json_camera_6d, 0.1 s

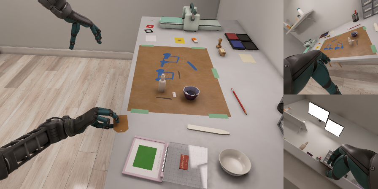R -104 103 828, 89 30 34, 44 -75 -50, 20, tips 15 29 125, 24 64 125, 6 65 125, -10 40 66. L -228 -207 911, -2 80 60, -86 30 -42, 96, tips 15 12 123, 21 -106 124, 4 -106 125, -13 -107 122. Base. Camera 1336, 2 -80 -60
{"right": {"position": [-0.104, 0.103, 0.828], "rotation": [-0.109, -0.595, 0.796, 0.440, -0.747, -0.498], "gripper": 0.020, "thumb": [0.015, 0.029, 0.125], "index": [0.024, 0.064, 0.125], "middle": [0.006, 0.065, 0.125], "ring": [-0.010, 0.040, 0.066]}, "left": {"position": [-0.228, -0.207, 0.911], "rotation": [0.515, 0.525, -0.678, -0.857, 0.299, -0.420], "gripper": 0.096, "thumb": [0.015, 0.012, 0.123], "index": [0.021, -0.106, 0.124], "middle": [0.004, -0.106, 0.125], "ring": [-0.013, -0.107, 0.122]}, "base": [0.000, 0.000, 0.000]}

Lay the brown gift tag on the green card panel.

{"right": {"position": [-0.100, 0.105, 0.828], "rotation": [-0.109, -0.596, 0.796, 0.440, -0.747, -0.498], "gripper": 0.020, "thumb": [0.015, 0.029, 0.125], "index": [0.024, 0.064, 0.125], "middle": [0.006, 0.064, 0.126], "ring": [-0.010, 0.040, 0.067]}, "left": {"position": [-0.228, -0.207, 0.911], "rotation": [0.515, 0.525, -0.678, -0.857, 0.299, -0.420], "gripper": 0.096, "thumb": [0.015, 0.012, 0.123], "index": [0.021, -0.106, 0.124], "middle": [0.004, -0.106, 0.125], "ring": [-0.013, -0.107, 0.122]}, "base": [0.000, 0.000, 0.000]}
